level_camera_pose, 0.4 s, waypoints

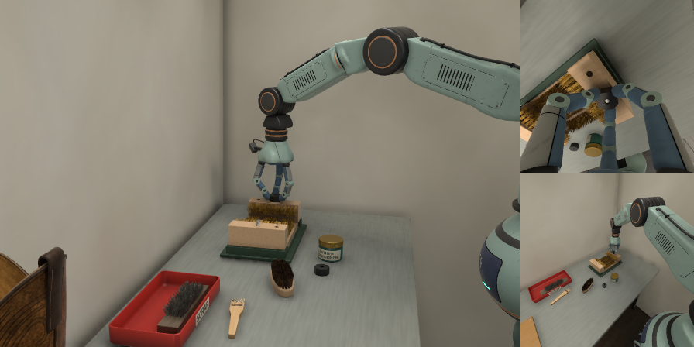R 45 432 1530, 0 100 -1, 98 0 22, 25, tips 0 -20 145, 20 5 146, -15 14 146. Base. Camera 529, 0 24 97, 100 -1 0
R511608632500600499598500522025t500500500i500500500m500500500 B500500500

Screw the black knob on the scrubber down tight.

R511608632500600499598500522035t500493501i506504500m494503500
